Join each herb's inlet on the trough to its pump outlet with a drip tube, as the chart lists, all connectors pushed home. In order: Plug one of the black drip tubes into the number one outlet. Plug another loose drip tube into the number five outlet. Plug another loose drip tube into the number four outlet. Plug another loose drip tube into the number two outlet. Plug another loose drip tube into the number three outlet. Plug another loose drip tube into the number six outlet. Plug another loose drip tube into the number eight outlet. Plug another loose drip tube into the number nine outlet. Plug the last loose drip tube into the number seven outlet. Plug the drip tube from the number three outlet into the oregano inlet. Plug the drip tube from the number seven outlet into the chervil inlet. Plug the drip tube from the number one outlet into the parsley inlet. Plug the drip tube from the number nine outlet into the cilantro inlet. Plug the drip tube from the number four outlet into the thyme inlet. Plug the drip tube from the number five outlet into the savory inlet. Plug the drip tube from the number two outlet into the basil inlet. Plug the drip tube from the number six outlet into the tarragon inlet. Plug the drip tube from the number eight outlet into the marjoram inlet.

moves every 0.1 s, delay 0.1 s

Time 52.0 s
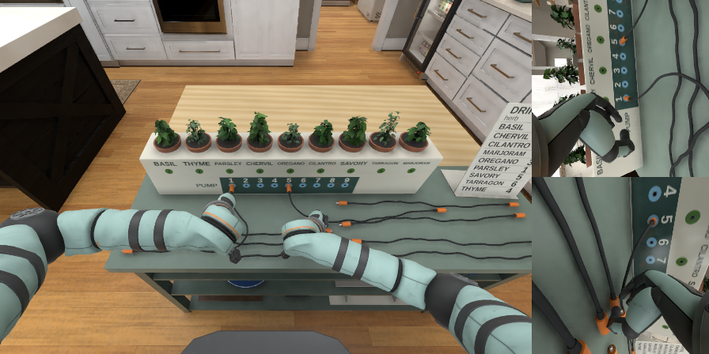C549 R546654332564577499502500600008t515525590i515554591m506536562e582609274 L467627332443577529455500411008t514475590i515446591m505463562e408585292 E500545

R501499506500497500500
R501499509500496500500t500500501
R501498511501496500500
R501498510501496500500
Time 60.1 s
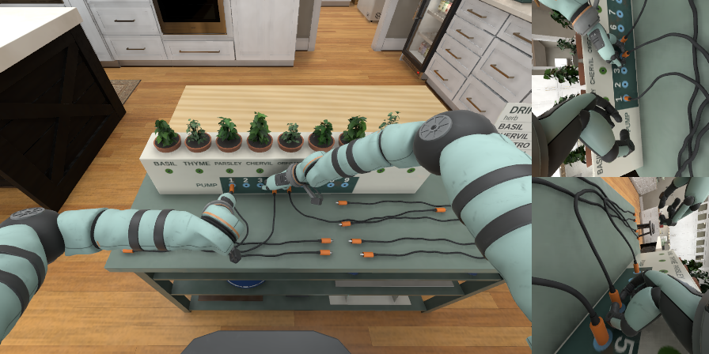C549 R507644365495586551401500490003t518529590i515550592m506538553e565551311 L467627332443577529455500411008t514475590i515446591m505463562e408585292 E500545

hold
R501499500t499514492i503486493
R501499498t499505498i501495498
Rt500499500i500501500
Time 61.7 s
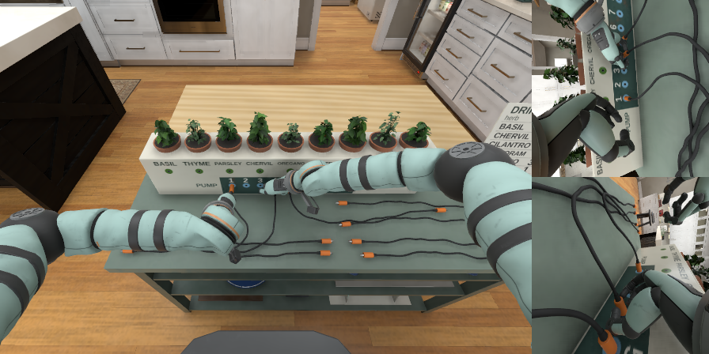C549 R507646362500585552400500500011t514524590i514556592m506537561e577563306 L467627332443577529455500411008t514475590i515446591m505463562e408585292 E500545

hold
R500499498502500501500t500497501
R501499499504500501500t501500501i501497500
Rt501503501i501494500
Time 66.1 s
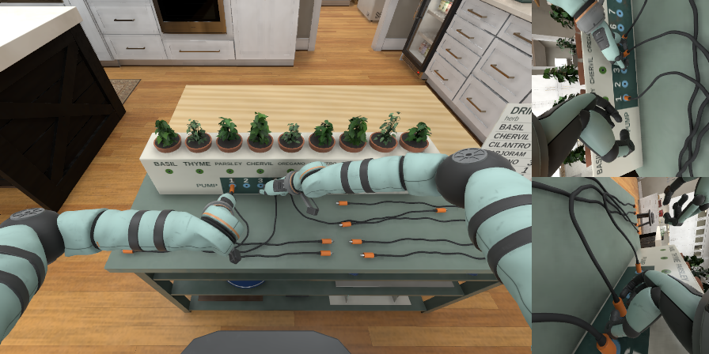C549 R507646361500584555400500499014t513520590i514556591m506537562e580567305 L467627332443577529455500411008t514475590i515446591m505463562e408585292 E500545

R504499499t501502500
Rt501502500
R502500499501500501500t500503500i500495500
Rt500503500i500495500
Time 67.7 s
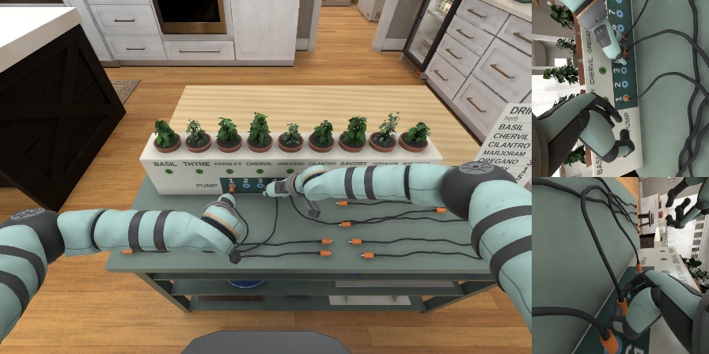C549 R507646361499582557400500499001t514528589i516546591m506537555e582570303 L467627332443577529455500411008t514475590i515446591m505463562e408585292 E500545

R501489483500504500500m500500498
R503487481500510499500t501506498i501495497m500501498
R506488482501515499500t500507497i500495496
R510490484502517499500t500508495i500494495
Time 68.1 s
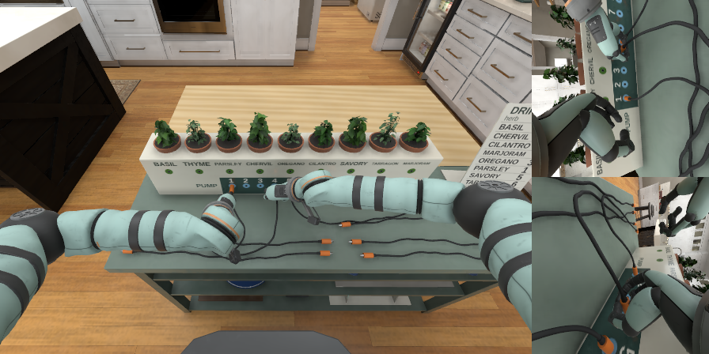C549 R509642354508582556401501513000t515532589i519541589m506538552e590579296 L467627332443577529455500411008t514475590i515446591m505463562e408585292 E500545

R513491486502518499500t501509495i500493495
R515494488501518499500t501510494
R517496489501518499500t502511493i502490493
R518497490502518499500
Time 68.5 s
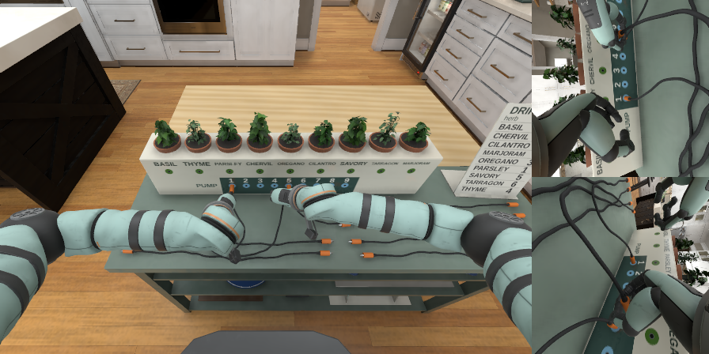C549 R516639349524581553408502539000t515533588i517541589m506538552e594588289 L467627332443577529455500411008t514475590i515446591m505463562e408585292 E500545

R519498491502518499500t502515492i503486491
R520499491501518499500
R519500492501517499500t502516491i503486490
R519500492501517499500t503518489i504485488
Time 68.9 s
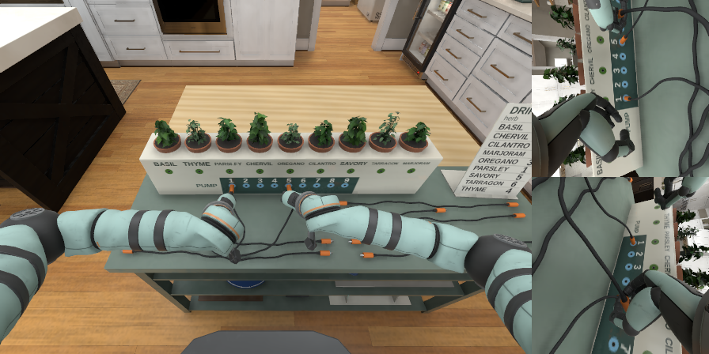C549 R526639345538580546421501562000t515533590i516540591m506538552e595594283 L467627332443577529455500411008t514475590i515446591m505463562e408585292 E500545

R519500492501518499500
R519500492501518498500
R519501492501517498500e496512491
R519503492501517499500e496511491
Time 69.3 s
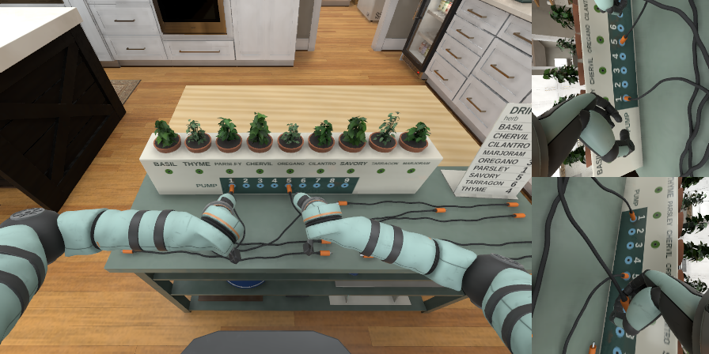C549 R535639342550579536440501580000t515533590i516541591m506538552e594600277 L467627332443577529455500411008t514475590i515446591m505463562e408585292 E500545

R519504492501518499500
R517507492501518498500
R515511494501517498500
R511515495501517499500
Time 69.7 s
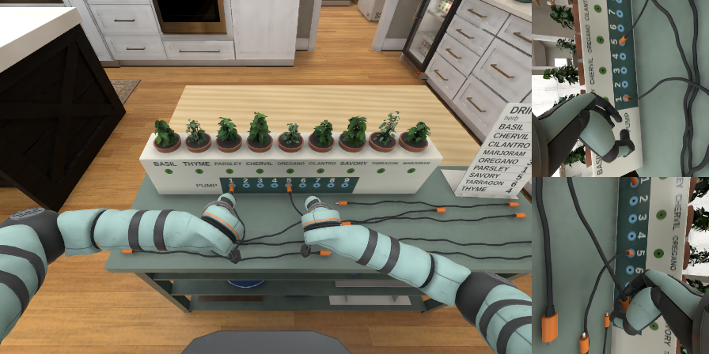C549 R543643339559578522464501593000t515533590i516541591m506538552e591606272 L467627332443577529455500411008t514475590i515446591m505463562e408585292 E500545

R508517496501517499500
R505519497501517499500
R502519498501516499500e477510498
R500517499501511499500
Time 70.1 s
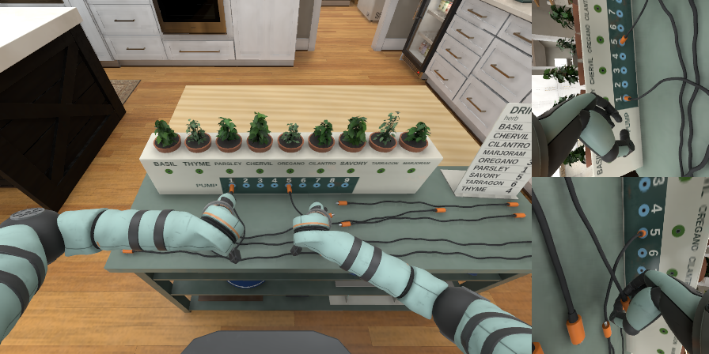C549 R546651338563577507489500599000t515533590i516541591m506538552e582612269 L467627332443577529455500411008t514475590i515446591m505463562e408585292 E500545

R499513499500505499500
R500506499
R500501499
hold
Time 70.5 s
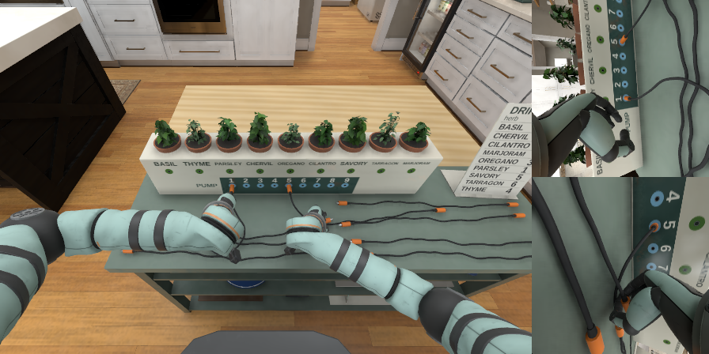C549 R546655338565576504494500600000t515533590i516541591m506538552e579613269 L467627332443577529455500411008t514475590i515446591m505463562e408585292 E500545

Ri504484487
R500499499500500500500
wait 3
R500498499
hold
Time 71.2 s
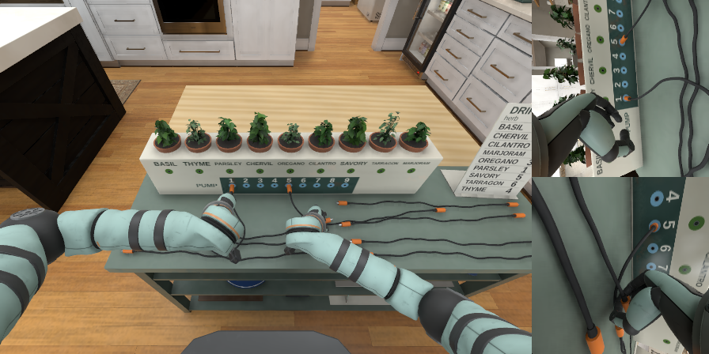C549 R546655338565576504494500600000t515533590i516540591m506538552e579613269 L467627332443577529455500411008t514475590i515446591m505463562e408585292 E500545

hold
R500499499t503518488
hold
Rt502514491i503489490m500500501
Rt500503497i500502497m500499504
Rt499491501i498515500m500500506
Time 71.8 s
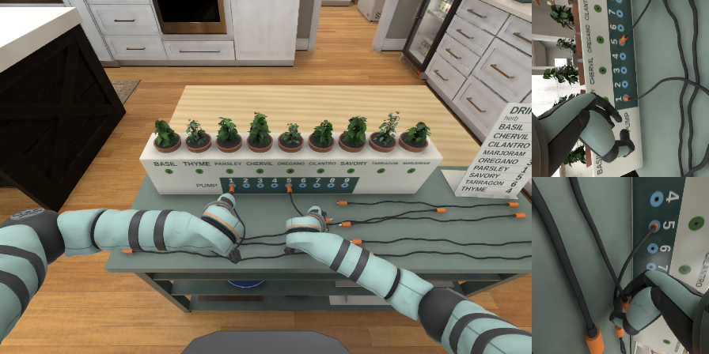C549 R546655338565576504494500600000t515533590i516541591m506538552e579613269 L467627332443577529455500411008t514475590i515446591m505463562e408585292 E500545

Rt500488500i498518501m500499506
Rt500487501i498517501m499499506
Ri499511499m499500505
Ri499507499m500500505
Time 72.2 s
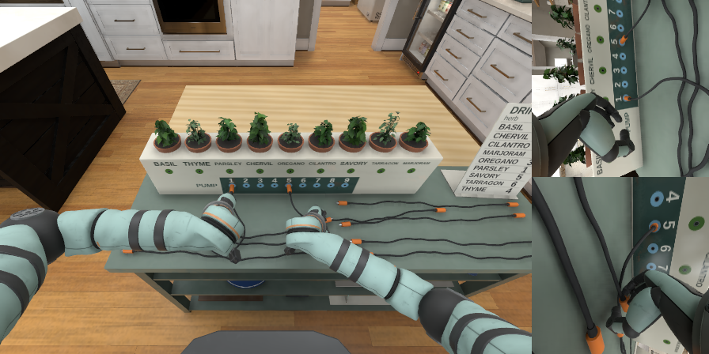C549 R546655338564576504494500600013t515522590i514559591m505537559e579613269 L467627332443577529455500411008t514475590i515446591m505463562e408585292 E500545

Ri500501500m500500503
Ri500497500m500500501
Ri500496501
R500498499
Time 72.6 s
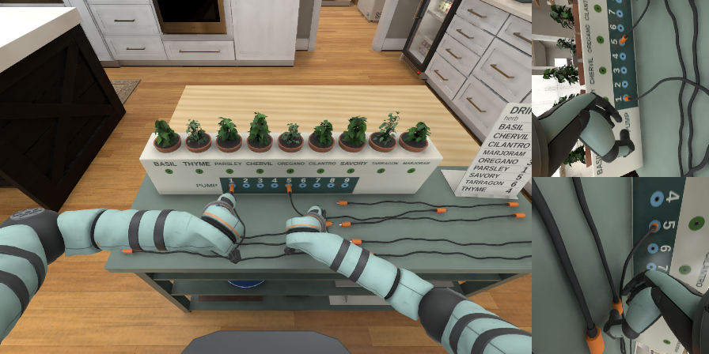C549 R546655338565576504494500600017t515520590i514561591m505537563e579613269 L467627332443577529455500411008t514475590i515446591m505463562e408585292 E500545

R500496499
R500492499i500499500
R500487499
R500484499
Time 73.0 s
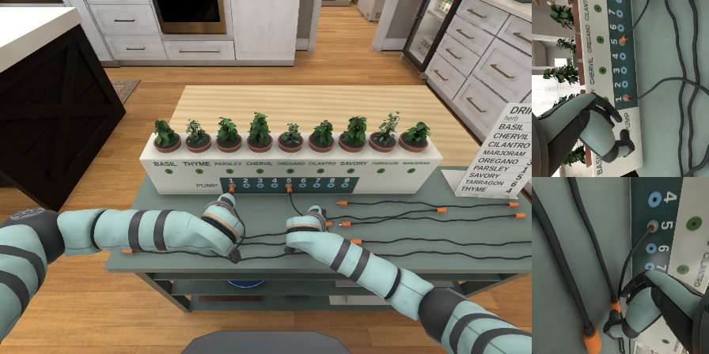C549 R546653337564576504494500600016t515520590i514559592m505537563e579614268 L467627332443577529455500411008t514475590i515446591m505463562e408585292 E500545

R500483499
R500488499
R500495499
hold
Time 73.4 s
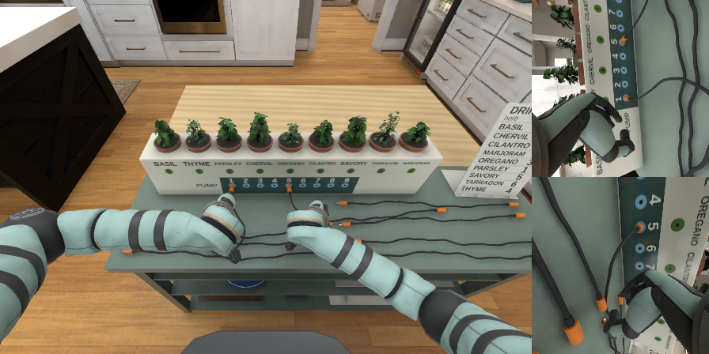C549 R546648337564576504494500600016t515520590i514559592m505537563e579614268 L467627332443577529455500411008t514475590i515446591m505463562e408585292 E500545

Rt499501500i500499500
Rt500503500
Rt500506498i501494498m500500499
Rt500503500i500497500m500499500
Rt500502499i501496499m500500499
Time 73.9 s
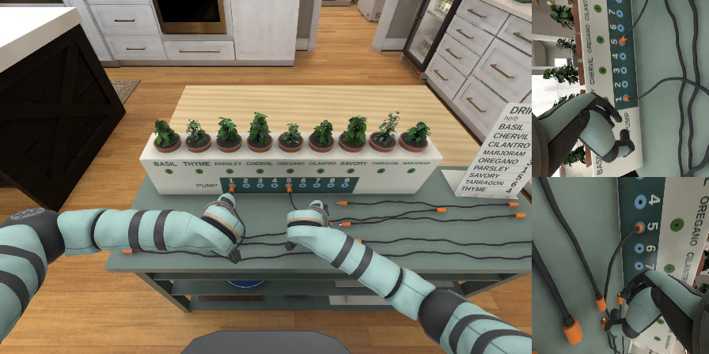C549 R546648337565576504494500600010t514523590i514556591m505537562e579614268 L467627332443577529455500411008t514475590i515446591m505463562e408585292 E500545

Rt500497501i500500501m500500501
Rt500499500i500499500
Rt501505499i501494498m500500499
Rt500502500i500499500m500501500
Rt500503499i500497499m500500499
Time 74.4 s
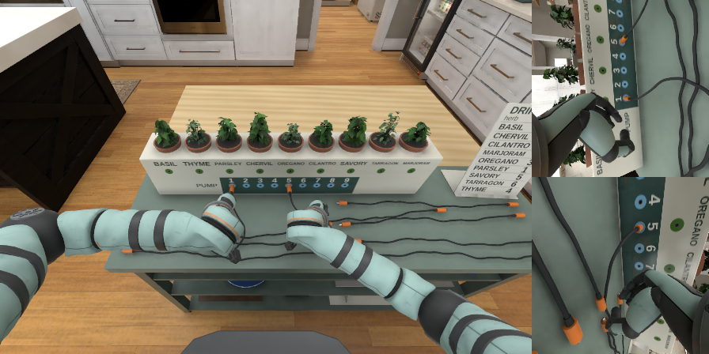C549 R546648337565576504494500600006t515526590i515551590m505537562e579614268 L467627332443577529455500411008t514475590i515446591m505463562e408585292 E500545

Rt500499501i499503501m500500501
hold
hold
R502506498500496501500
R504514497500492501500
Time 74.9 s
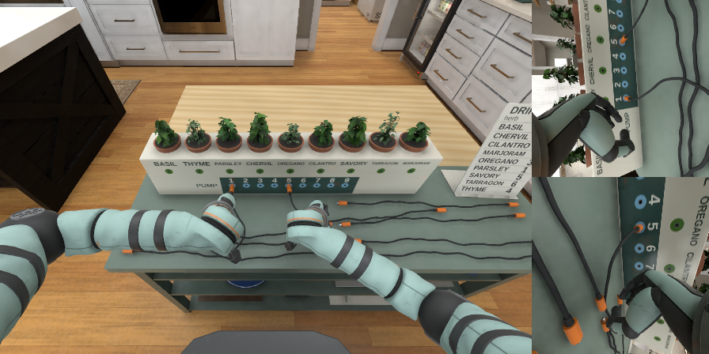C549 R546648337564576505493500600008t515525590i515554591m505537563e581613268 L467627332443577529455500411008t514475590i515446591m505463562e408585292 E500545

R504514498
R502510499
R500504500
R499500502500499500500e501496505
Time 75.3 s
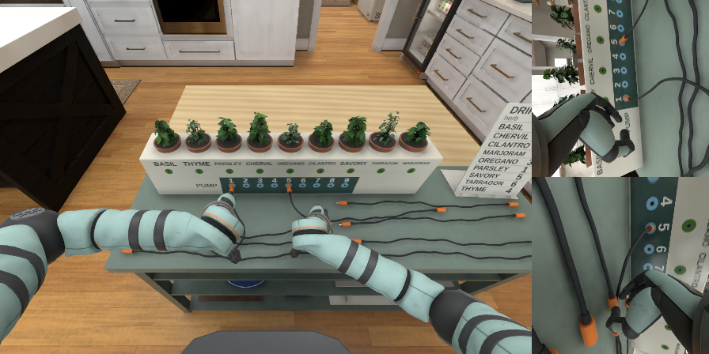C549 R547654337563577509487500599008t515525591i515554591m505537563e583613268 L467627332443577529455500411008t514475590i515446591m505463562e408585292 E500545

R499499505500498500500e502494508
R499499507500497500500
R500503503
R500506497
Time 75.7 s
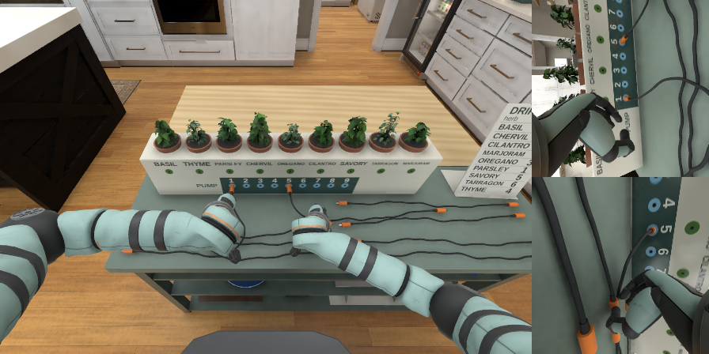C549 R547654340563577510484500599008t515525591i515554591m505537563e584611270 L467627332443577529455500411008t514475590i515446591m505463562e408585292 E500545

R500504496
hold
hold
Rt500503500i500498500
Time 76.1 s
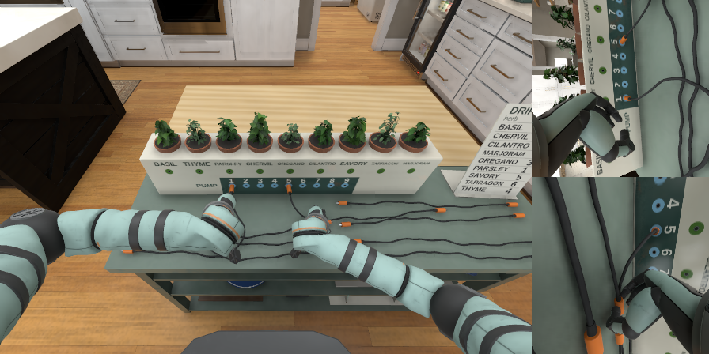C549 R547656339563577511484500599008t514525590i515555591m505537563e584611270 L467627332443577529455500411008t514475590i515446591m505463562e408585292 E500545

Rt500505500i500495500
hold
Rt500499500i500500501
Rt501502498i501496498m500500499
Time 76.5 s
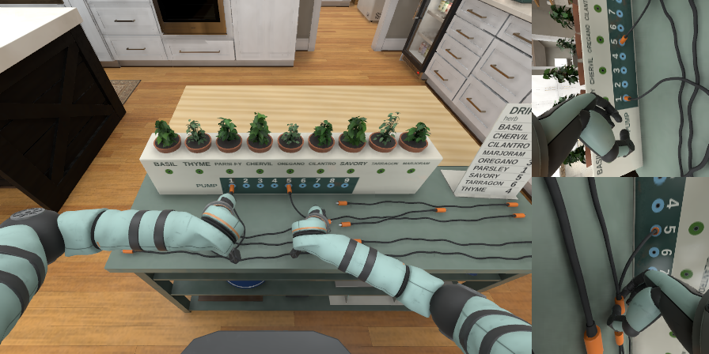C549 R547656339563577511484500599004t514528590i515554592m505537563e584611270 L467627332443577529455500411008t514475590i515446591m505463562e408585292 E500545

Rt501508495i502490495m500500497
Rt502515492i503484491
Rt502515492i503484491m500500497
Rm500500497
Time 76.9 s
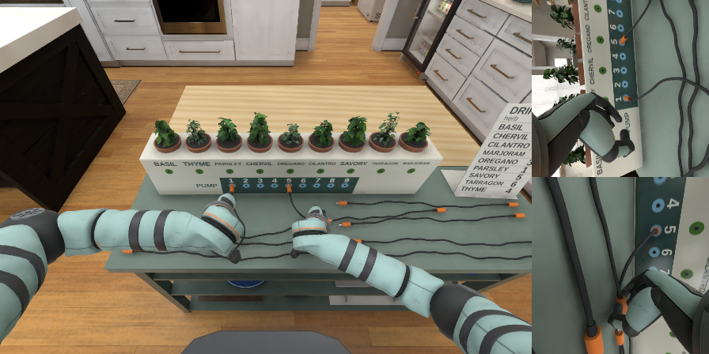C549 R547656339563577511484500599001t515530588i516551590m505537560e584611270 L467627332443577529455500411008t514475590i515446591m505463562e408585292 E500545

hold
Rm500500497
Rt503513493i502485492
Rm500500497
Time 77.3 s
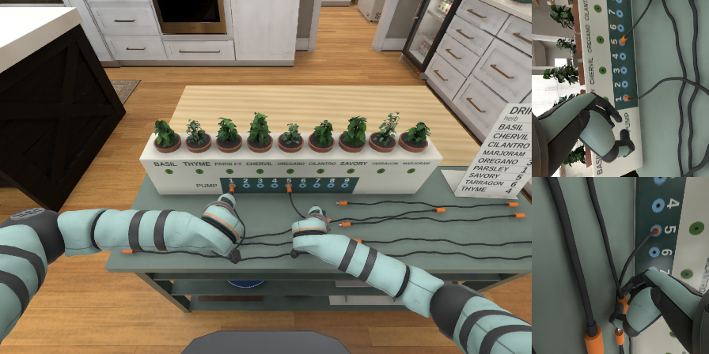C549 R547656339563577511484500599000t514532588i517551590m505537556e584611270 L467627332443577529455500411008t514475590i515446591m505463562e408585292 E500545

hold
R501497499
R502490499500498500500t502514493m500501498
R503483499500494501500t502512494i503486493
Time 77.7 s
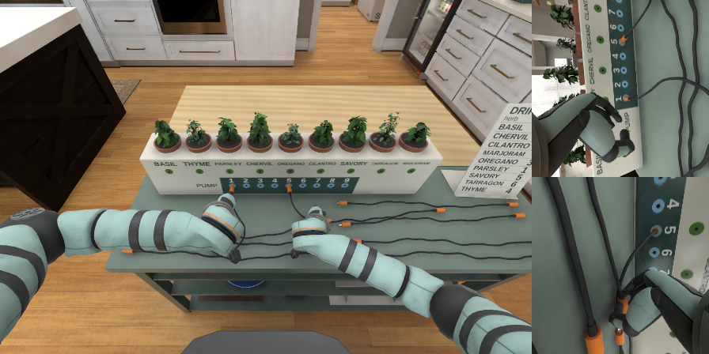C549 R547655339563577511483500599000t515531588i515550590m505537554e585611270 L467627332443577529455500411008t514475590i515446591m505463562e408585292 E500545

R503481499499488501500t501508497i502490496
R502482500498484501500t501506498i501492497m500501499
R500484500498482502500t501508497i502490495e527479509
R498484501498481502500t502510495i503488493
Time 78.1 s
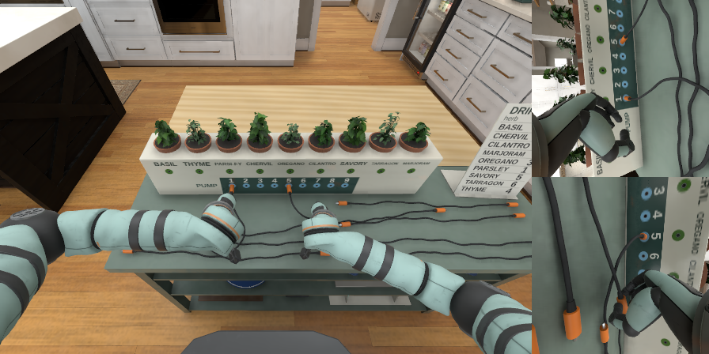C549 R547648339559578521464501593001t515531589i515551592m505538552e595604271 L467627332443577529455500411008t514475590i515446591m505463562e408585292 E500545

R496484502497481502500t502512493i503487492
R493485502497482502500t502514492i501485491
R491487503498482502500t503515491i498485490
R489489504498481502500t503515492
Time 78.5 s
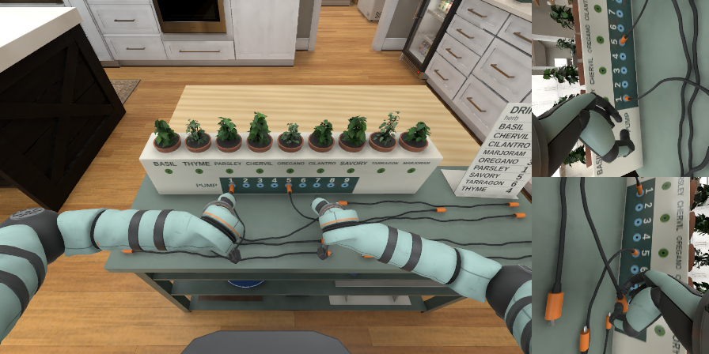C549 R545642341549580534440503580000t514531588i515550591m505538552e604595274 L467627332443577529455500411008t514475590i515446591m505463562e408585292 E500545

R487492504497481502500
R486494504497482502500
R486495504498481503500
R486497504498481503500
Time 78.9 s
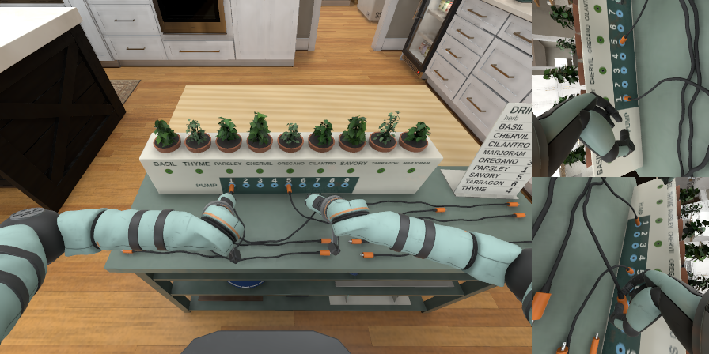C549 R538640343536583543420504560000t514532588i516550591m505538552e607587279 L467627332443577529455500411008t514475590i515446591m505463562e408585292 E500545

R485498504498481502500e501480514
R485497505498481502500
R485498505497481502500
R485499504497481502500
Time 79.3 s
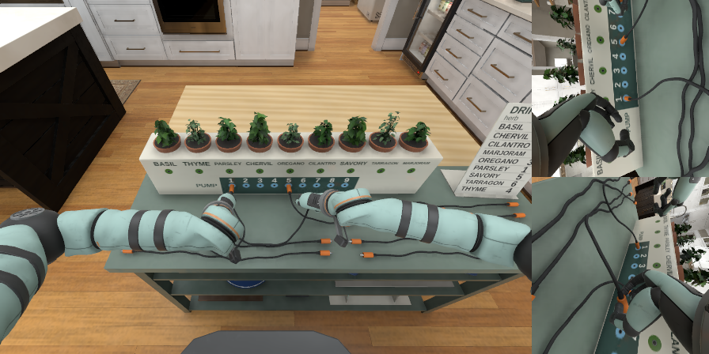C549 R532639345520585549406503534000t514532588i516550591m505538552e606579285 L467627332443577529455500411008t514475590i515446591m505463562e408585292 E500545

R485498504497481503500
R484497505497483503500
R476497508498487502500
R467499512499491501500
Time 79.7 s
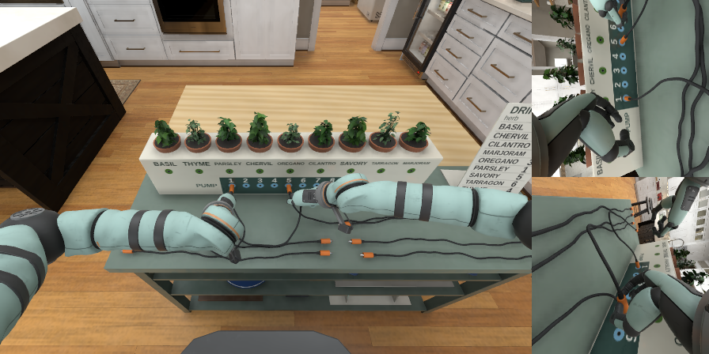C549 R524639348504587549400500508000t514532588i516550591m505538552e601570293 L467627332443577529455500411008t514475590i515446591m505463562e408585292 E500545

R462506518499495500500
R463512521
R477514518
R492514512
